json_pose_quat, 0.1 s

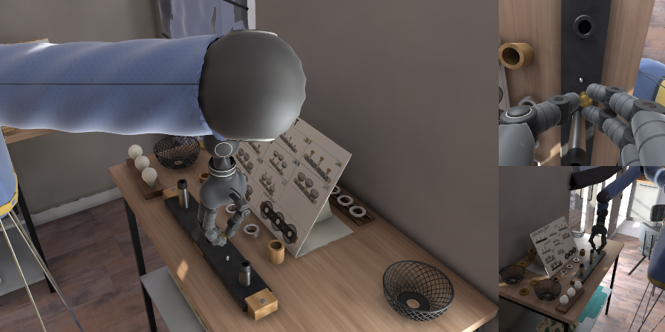R 560 -305 113, 0 6 -100, -100 0 0, 4, tips 0 -13 177, 15 15 178, -15 11 178. Base. Camera 179 -1085 877, 42 72 -55, 86 -51 -2
{"arm": {"position": [0.560, -0.305, 0.113], "rotation": [0.023, -0.708, 0.706, 0.019], "gripper": 0.004, "thumb": [0.000, -0.013, 0.177], "index": [0.015, 0.015, 0.178], "middle": [-0.015, 0.011, 0.178]}, "base": [0.000, 0.000, 0.000]}

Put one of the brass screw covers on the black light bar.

{"arm": {"position": [0.565, -0.308, 0.086], "rotation": [0.023, -0.708, 0.706, 0.020], "gripper": 0.000, "thumb": [0.000, -0.006, 0.174], "index": [0.015, 0.008, 0.175], "middle": [-0.015, 0.007, 0.175]}}
